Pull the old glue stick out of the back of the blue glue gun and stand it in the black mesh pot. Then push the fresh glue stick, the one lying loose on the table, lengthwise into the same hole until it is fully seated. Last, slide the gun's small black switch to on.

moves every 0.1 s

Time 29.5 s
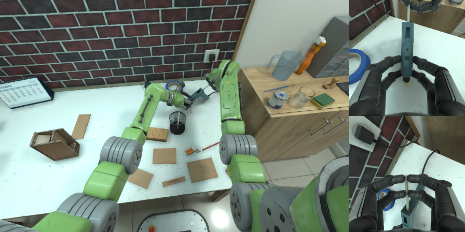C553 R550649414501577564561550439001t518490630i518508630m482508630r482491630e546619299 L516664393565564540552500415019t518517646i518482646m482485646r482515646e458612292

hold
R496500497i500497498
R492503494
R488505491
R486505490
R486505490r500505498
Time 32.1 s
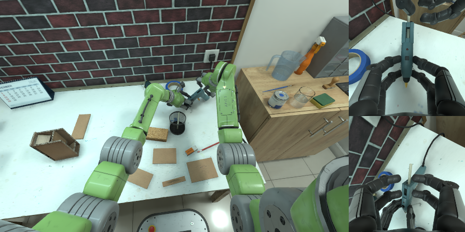C553 R538647403490581558571547447019t518482631i518518631m482518631r482482630e543621293 L516664393565564540552500415019t518517645i518482646m482485646r482515646e458612293

R484495493491477500500
R483495493491477500500
R485495493492480500500
R487496494493482500500
R489497495495486500500
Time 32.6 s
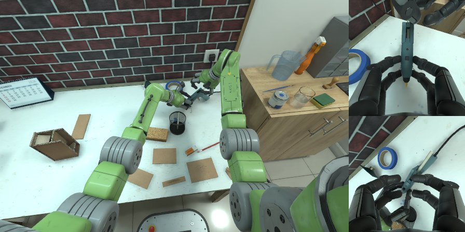C553 R529646399471588537587541472019t518482631i518518631m482518631r482482630e545612301 L516664393565564540552500415019t518517645i518482646m482485646r482515646e458612292

R492497496496490500500
R495498497498494500500
hold
hold
hold
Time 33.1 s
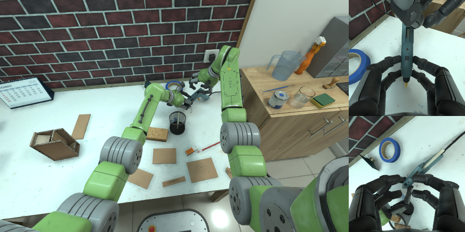C553 R527645398467589531589540480019t518482631i518518631m482518631r482482630e545609304 L516664393565564540552500415019t518517645i518482646m482485646r482515646e458612292

Rt500503502i500500502m500500502r500501502
Rt500517507i500497511m500497511r500503511
Rt500534509i500493520m500493520r500507520
Rt500546501i500492520m500492520r500506521
Rt500542492i500494512m500494512r500507512
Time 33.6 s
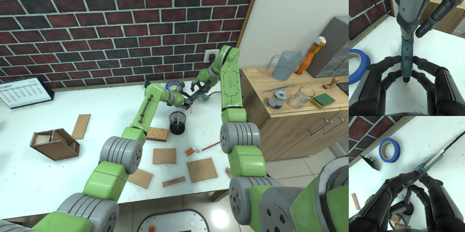C553 R527645398467589531589540480000t518511644i518520652m482516652r482484651e545609304 L516664393565564540552500415019t518517645i518482646m482485646r482515646e458612292

Rm500494503r500507504
Rt500518487i500486500m500495500r500505500
Rt499509493i500491500m500496499r500504499
Rt497504495i500477491m500489490r500509491
Rt490492500i500478475m500494477r500506476
